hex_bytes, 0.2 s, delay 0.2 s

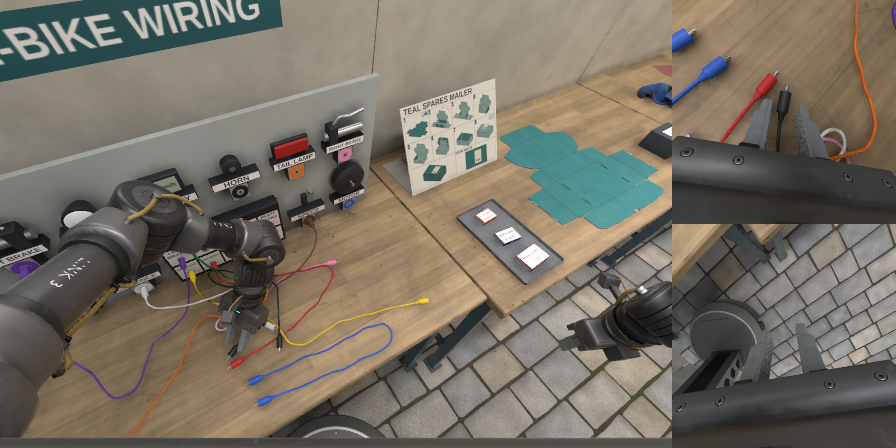R 489 642 196, -1 100 10, 99 0 10, 28. L -246 766 237, -30 81 -51, -87 0 50, 28. Base. Head 0 52. Camera 1595, 0 78 62, 100 0 0

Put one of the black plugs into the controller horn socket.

800800800800800800BE37F87FE81A800800800BE3800800800800800
